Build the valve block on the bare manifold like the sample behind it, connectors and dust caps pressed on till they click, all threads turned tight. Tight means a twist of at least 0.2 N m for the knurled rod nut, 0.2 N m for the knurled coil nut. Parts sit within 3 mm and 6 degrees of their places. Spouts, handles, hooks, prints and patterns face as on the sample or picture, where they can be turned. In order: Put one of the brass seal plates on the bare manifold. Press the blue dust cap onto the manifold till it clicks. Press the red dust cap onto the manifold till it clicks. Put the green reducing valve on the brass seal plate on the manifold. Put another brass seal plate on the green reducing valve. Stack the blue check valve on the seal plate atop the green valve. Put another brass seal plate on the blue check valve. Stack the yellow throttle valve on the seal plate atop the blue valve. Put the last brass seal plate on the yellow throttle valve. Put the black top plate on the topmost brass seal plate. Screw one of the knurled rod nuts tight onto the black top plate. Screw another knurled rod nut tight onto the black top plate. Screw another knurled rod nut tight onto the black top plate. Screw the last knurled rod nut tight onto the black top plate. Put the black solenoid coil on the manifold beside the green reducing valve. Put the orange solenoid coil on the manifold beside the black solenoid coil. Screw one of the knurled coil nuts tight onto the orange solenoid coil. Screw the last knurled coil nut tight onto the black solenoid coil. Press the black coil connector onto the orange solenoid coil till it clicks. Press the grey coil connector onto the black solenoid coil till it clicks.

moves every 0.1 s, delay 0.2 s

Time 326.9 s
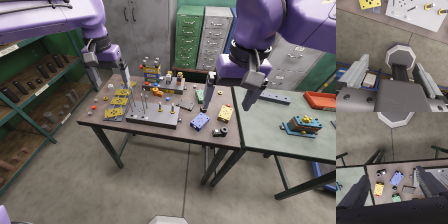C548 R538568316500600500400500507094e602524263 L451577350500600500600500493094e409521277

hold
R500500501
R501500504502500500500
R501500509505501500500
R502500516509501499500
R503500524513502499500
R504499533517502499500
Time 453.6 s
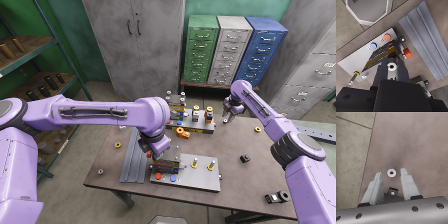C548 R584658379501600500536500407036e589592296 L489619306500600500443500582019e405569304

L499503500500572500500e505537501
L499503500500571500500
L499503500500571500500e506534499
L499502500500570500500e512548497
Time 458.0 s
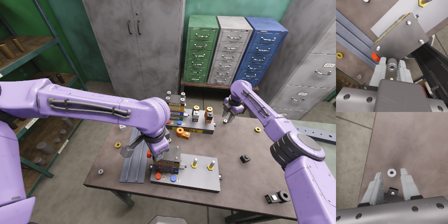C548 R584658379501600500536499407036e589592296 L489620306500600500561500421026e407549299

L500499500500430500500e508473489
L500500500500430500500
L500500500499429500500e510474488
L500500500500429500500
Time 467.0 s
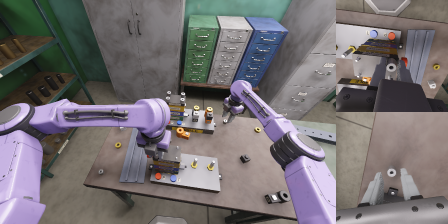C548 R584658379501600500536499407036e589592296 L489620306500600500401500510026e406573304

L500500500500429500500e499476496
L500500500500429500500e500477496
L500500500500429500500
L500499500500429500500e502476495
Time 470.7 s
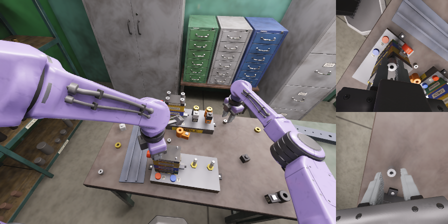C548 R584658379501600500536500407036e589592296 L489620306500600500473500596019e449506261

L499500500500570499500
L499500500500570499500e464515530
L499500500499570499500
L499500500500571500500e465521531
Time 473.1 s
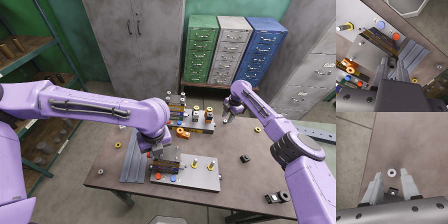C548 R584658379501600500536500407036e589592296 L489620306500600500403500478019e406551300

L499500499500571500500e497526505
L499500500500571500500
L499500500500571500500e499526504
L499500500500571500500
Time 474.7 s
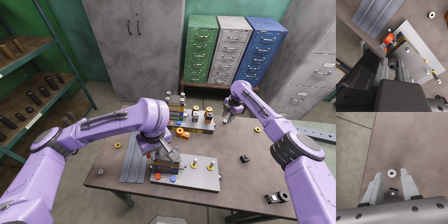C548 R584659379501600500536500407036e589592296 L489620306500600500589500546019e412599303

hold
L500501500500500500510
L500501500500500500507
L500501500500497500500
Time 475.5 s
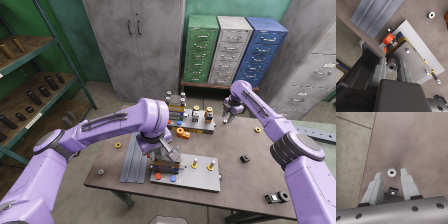C548 R584659379501600500536499407036e589592296 L489621306500600500585500553026e413601302

L500499500500431500500e491474504
L500500500500430500500
L500500500500429499500e491476501
L500500500500429499500
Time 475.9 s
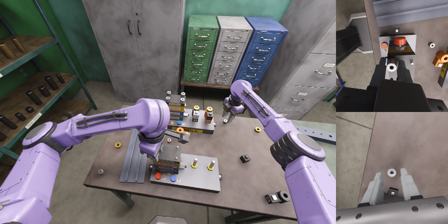C548 R584658379501600500536500407036e589592296 L489620306500600500527500596026e410593304

L500499500500429499500e494474501
L500500500500430500500
L500499500500429500500e494475500
L500499500500429500500
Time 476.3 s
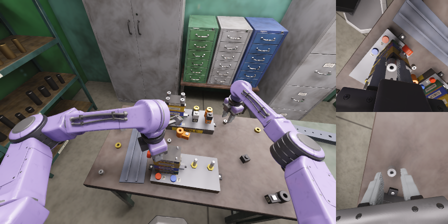C548 R584658379501600500536499407036e589592296 L489620306500600500450500587026e407585304

Re499497500 L500499500500429500500e496475499
L499500500500429500500
L500500500500429500500e496475498
L500500500500430500500
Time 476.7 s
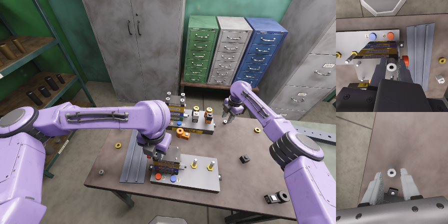C548 R584659379501600500536499407036e589592296 L489621306500600500403500525026e406577304

L500500500500430500500e498476497
L500499500500429500500
L500499500500429500500e499475496
L500500500500429500500
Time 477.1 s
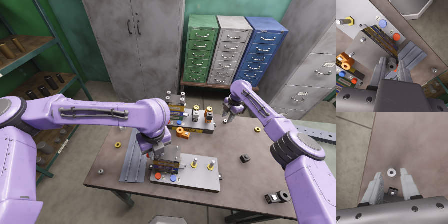C548 R584658379501600500536499407036e589592296 L489620306500600500414500449026e405568303

L500500500500429500500e500476495
L500500500500429500500
L500499499500429500500e502476494
L500499499500430500500
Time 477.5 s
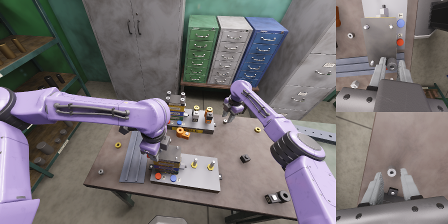C548 R584658379501600500536499407036e589592296 L489620306500600500476500403026e406559302

L500499499500430500500e503477493
L500500500500429500500
L500500500500429500500e505476492
L500500501500429500500
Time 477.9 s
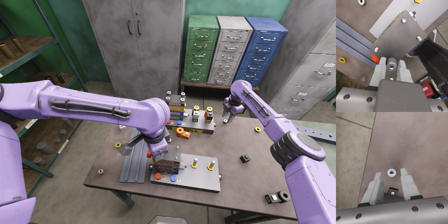C548 R584658379501600500536499407036e589592296 L489620306500600500552500415026e407551300

L500499500500429500500e507474490
L500499500500429500500
L500500500500429500500e509473488
L500500500500429500500
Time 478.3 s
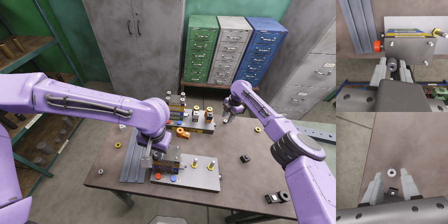C548 R584658379501600500536499407036e589592296 L489620306500600500598500478026e409542297

L500500500500430500500e512473486
L500499500500430500500
L500500499500430500500e525459473
L500500499500429500500e542446459
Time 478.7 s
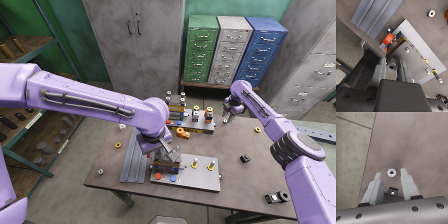C548 R584658379501600500536499407036e589592296 L489620306500600500584500554026e413533293

L500500499500429500500e557441446
L500499501501429501500e568446438
L500498502501429501500e574458435
L499498503501431500500e578471434
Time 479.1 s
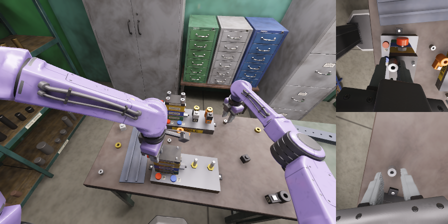C548 R584658379501600500536499407036e589592296 L489621305500600499520501598026e424518282

L499498503502449499500e560484449
L499499503502471499500
hold
L500500501500497500474
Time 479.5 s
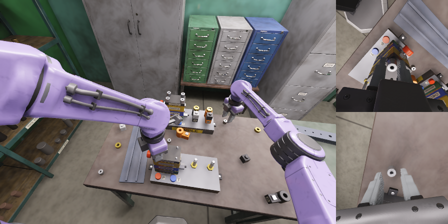C548 R584658379501600500536500407036e589592296 L489620306500600500453500588026e448507262

hold
hold
hold
L500500500500500500500
hold
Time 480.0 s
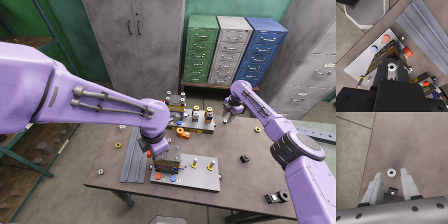C548 R584658379501600500536500407036e589592296 L489620306500600500448500585019e451506259

hold
L500500500499523500500
L500500500499546500500
L500500500500564500500
L500500500500571500500e465508528
L500500500500573500500
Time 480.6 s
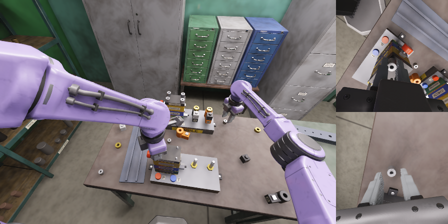C548 R584658379501600500536500407036e589592296 L489620306500600500474500597019e449506261

L500500500499573500500
L500500500499573500500e462517532
L500500500499573500500
L500500500499573499500
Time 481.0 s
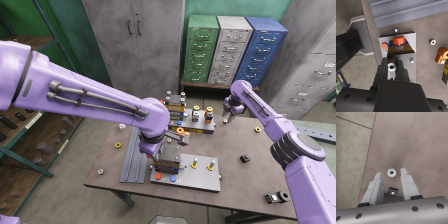C548 R584658379501600500536500407036e589592296 L489620306500600500553500585019e439509269

L500500500499573499500e465525530
L500500500499573500500
L500500500500573500500e469530528
L500500500500573500500
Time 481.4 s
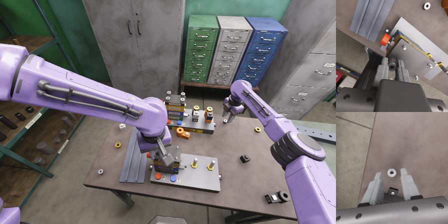C548 R584658379501600500536500407036e589592296 L489620306500600500598500519019e427515279

L500500500500573499500
L500500500500573499500e477532522
L500500500500573500500
L499500500500573500500e481533519
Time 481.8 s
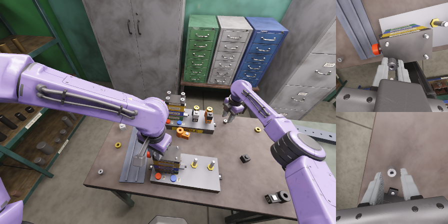C548 R584658379501600500536500407036e589592296 L489620306500600500581500441019e418524287

L499500500500573500500
L499500500500573500500
L499500500500573500500e488531514
L499500500500573500500
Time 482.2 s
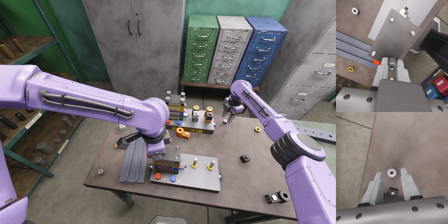C548 R584658379501600500536500407036e589592296 L489620306500600500512500401019e412534293

L499500500500574500500
L499500500500574500500e493530511
L499500500500574500500
L499500500500573500500
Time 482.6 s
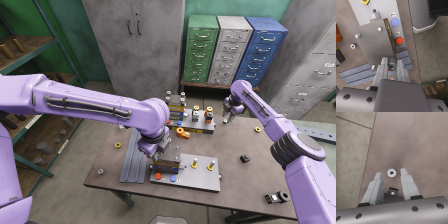C548 R584658379501600500536500407036e589592296 L489620306500600500435500424019e408544297

L499500500500573500500e495528508
L499500500500573500500
L499500500500573500500e497530507
L500500500500573500500
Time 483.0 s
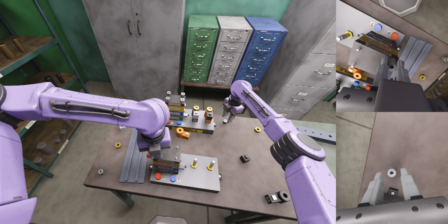C548 R584659379501600500536500407036e589592296 L489620306500600500400500496019e406553300

L500500500500574500500
L500500500500574500500e499528505
L499500500500574500500
L499501500500574500500
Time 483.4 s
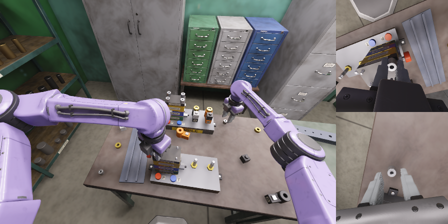C548 R584659379501600500536500407036e589592296 L489620306500600500428500570019e405562303

L499501500500574500500e502528503
L500501500500574500500
L500501500500573500500e503530502
L500501500499567500500e508540502
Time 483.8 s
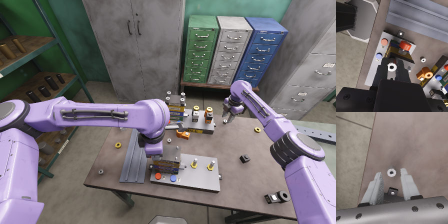C548 R584659379501600500536500407036e589592296 L489621306500600500502500600020e405571304

L500501499499561501500e514564500
L500501499500553500500
L501501499500543499500
L501501499500531498500
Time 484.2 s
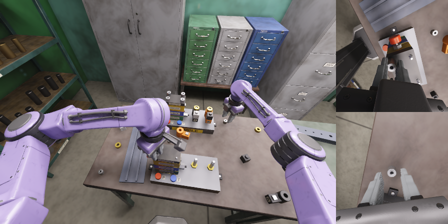C548 R584658379501600500536499407036e589592296 L489620306499600500569501572020e407582304

L501501499500519499500
hold
hold
hold
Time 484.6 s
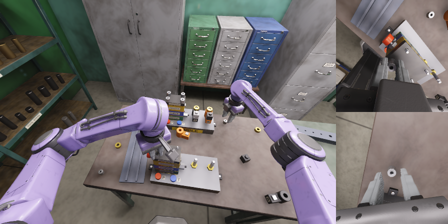C548 R584658379501600500536500407036e589592296 L489620306500600500589500546019e412600303

hold
L501502498500500500510
L501502498500500500507
hold
L500500499500486500500
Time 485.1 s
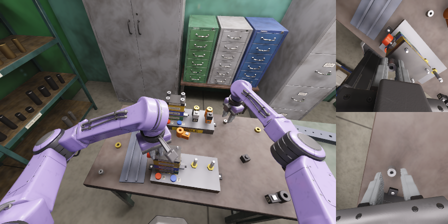C548 R584658379501600500536499407036e589592296 L489620306500600500590500544029e413601303

L499499499500465500500e495491501
L499499500500445500500
L500499500500435500500
L500500500500431500500e491476504
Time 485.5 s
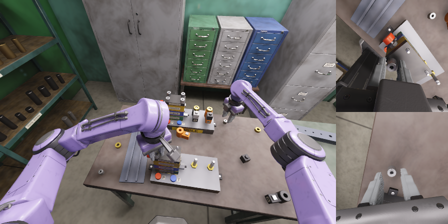C548 R584658379501600500536500407036e589592296 L489621306500600500583500555026e413600303

L500500500500430500500
L500500500500430500500
L500499500500429499500e490474501
L500499500500429499500
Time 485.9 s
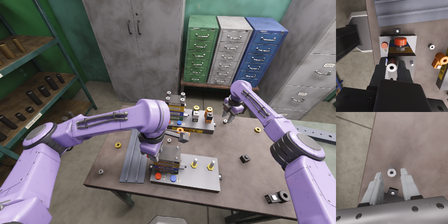C548 R584658379501600500536499407036e589592296 L489621306500600500523500597026e410593304

L500500500500429500500e495476501
L500500500500430500500
L500500500500430500500e496474500
L500499500500430500500
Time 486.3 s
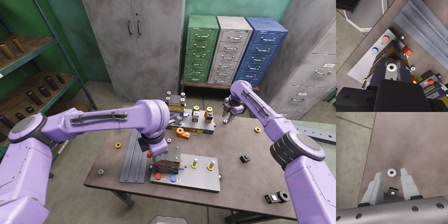C548 R584659379501600500536500407036e589592296 L489621306500600500447500585026e407584304

L500500500500429500500e497476499
L500500500500429500500
L500500500500429500500
L500499500500429500500e497474497
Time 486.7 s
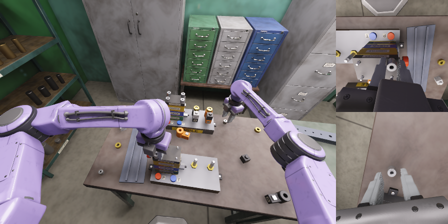C548 R584658379501600500536500407036e589592296 L489621306500600500402500522026e406575304

L500499500500430500500
L500499499500430500500e498476496
L500500500500429500500
L500500500500429500500e501477496
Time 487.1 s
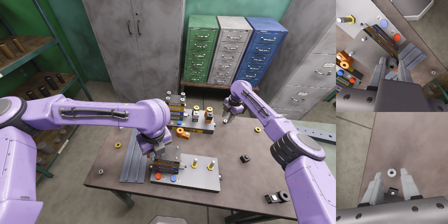C548 R584658379501600500536499407036e589592296 L489621306500600500416500446026e405567303

L500500500500429500500
L500500500500430500500e502477495
L499500500500430500500
L499500500500429500500e503476493
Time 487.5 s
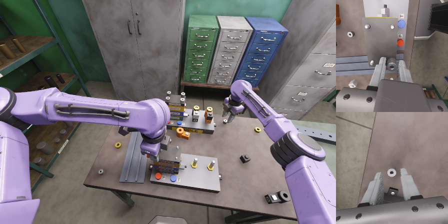C548 R584658379501600500536500407036e589592296 L489621306500600500480500402026e406558302

L500499500500429500500
L500499499500429500500e505476492
L500499500500429500500
L500500500500429499500e506475490
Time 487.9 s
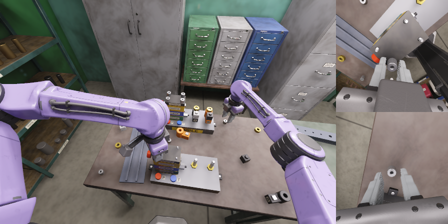C548 R584658379501600500536499407036e589592296 L489621306500600500555500417026e407550300

L500500500500429499500
L500500500500430500500e509474489
L500499500500430500500
L500499500500430500500e512473487
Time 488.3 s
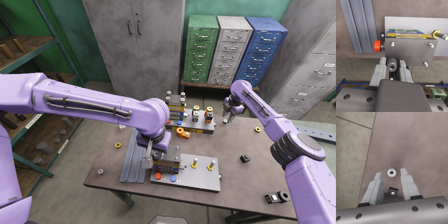C548 R584658379501600500536499407036e589592296 L489621306500600500598500481026e409541297

L500499500500429500500
L500500500500443500500e511478488
L500500500500464500500
hold
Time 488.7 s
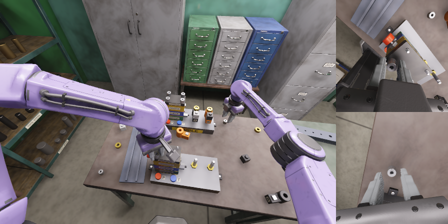C548 R584658379501600500536499407036e589592296 L489620306500600500582500557026e413532292

L499500500500495500474
hold
hold
L500500500500514500500
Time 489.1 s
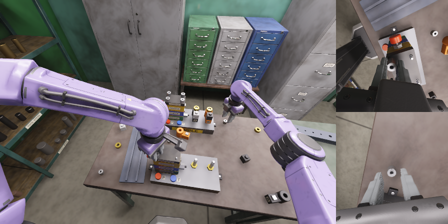C548 R584658379501600500536499407036e589592296 L489620306500600500561500579019e415529290

L500500500500536500500e491516509
L500500500500557500500
L500500500500568500500e485529515
L500500500500562500500
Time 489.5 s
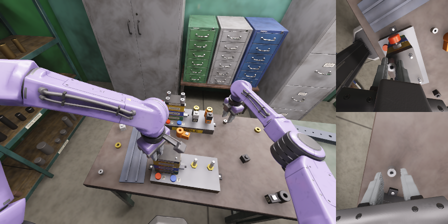C548 R584658379501600500536500407036e589592296 L489620306500600500571500571019e414530291

L500500500500547500500
L500500500500530500500
hold
hold
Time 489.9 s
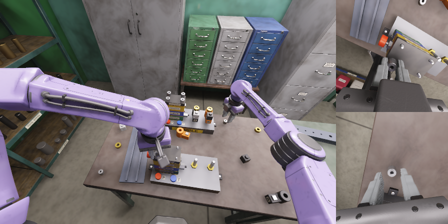C548 R584658379501600500536499407036e589592296 L489620306500600500599500511020e410538295

hold
hold
R500501500
R499508500
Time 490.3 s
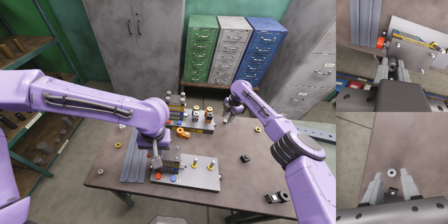C548 R584658379501600500536500407036e589592296 L489620306500600500600500498019e410539296

R499516500
R499522500
R499522500
R500515500
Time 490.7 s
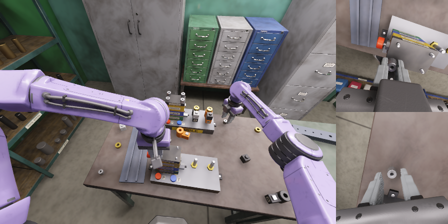C548 R584661379501600500536499407036e588593296 L489620306500600500600500498019e410539296

hold
hold
R500501500500500500464 L499500499500501500510
L499500499500501500507
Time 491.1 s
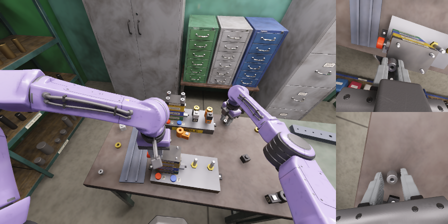C548 R584666379501600500536499407036e585594297 L489620306500600500600500498019e410539296

hold
L500500500500500500500
R500498500 L500499500
R500490500 L500491500e498499499
R499478499500499500500 L497482500500500500511e493496494
